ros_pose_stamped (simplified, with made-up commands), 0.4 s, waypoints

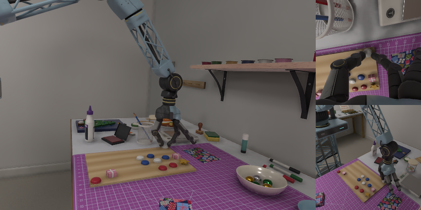R 800 54 40, 0 0 -100, 95 -31 0, 14, tips 0 -20 176, 30 124 157, 0 18 178, -30 125 157. Camera 329 -695 344, 48 86 -15, 88 -48 7
pose: {position: {x: 0.8004, y: 0.0538, z: 0.0400}, orientation: {x: -0.809, y: -0.588, z: 0.002, w: 0.001}}
gripper: {position: 0.0141}
thumb: {thumb_x: 0.0000, thumb_y: -0.0198, thumb_z: 0.1759}
index: {index_x: 0.0303, index_y: 0.1240, index_z: 0.1573}
middle: {middle_x: 0.0000, middle_y: 0.0176, middle_z: 0.1778}
ring: {ring_x: -0.0303, ring_y: 0.1250, ring_z: 0.1567}

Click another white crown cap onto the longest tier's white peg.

pose: {position: {x: 0.8008, y: 0.0539, z: 0.0413}, orientation: {x: -0.809, y: -0.588, z: 0.002, w: 0.001}}
gripper: {position: 0.0118}
thumb: {thumb_x: 0.0000, thumb_y: -0.0170, thumb_z: 0.1761}
index: {index_x: 0.0303, index_y: 0.1243, index_z: 0.1570}
middle: {middle_x: 0.0000, middle_y: 0.0157, middle_z: 0.1778}
ring: {ring_x: -0.0303, ring_y: 0.1252, ring_z: 0.1562}
